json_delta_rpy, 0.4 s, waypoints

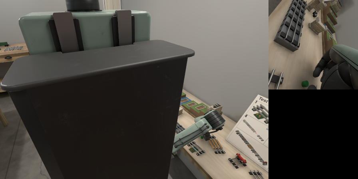R 84 -575 23, -13 -32 -94, 92 -39 0, 11, tips 22 35 128, 24 77 130, 8 53 89, -14 48 80. Base. Camera -310 58 692, 78 -38 -50, -44 -90 -1

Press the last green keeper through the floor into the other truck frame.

{"arm": {"position": {"x": 0.0, "y": -0.2, "z": -16.4}, "rotation": {"roll": -0.1, "pitch": 0.0, "yaw": 0.0}, "grip": 0.03, "thumb": {"thumb_x": 0.0, "thumb_y": 5.0, "thumb_z": 0.0}, "index": {"index_x": 0.5, "index_y": -5.9, "index_z": 0.0}, "middle": {"middle_x": 0.0, "middle_y": 0.0, "middle_z": 0.1}, "ring": {"ring_x": 0.0, "ring_y": 0.0, "ring_z": 0.1}}}
